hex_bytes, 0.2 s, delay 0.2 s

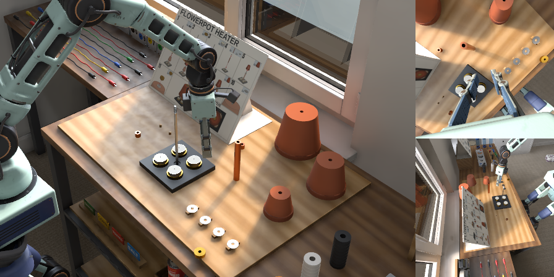R 1 1050 1295, 7 100 0, 7 0 -100, 37. Base. Camera 1217, 0 62 78, 100 0 0

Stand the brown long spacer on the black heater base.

98D7877828037C9803C33800800800
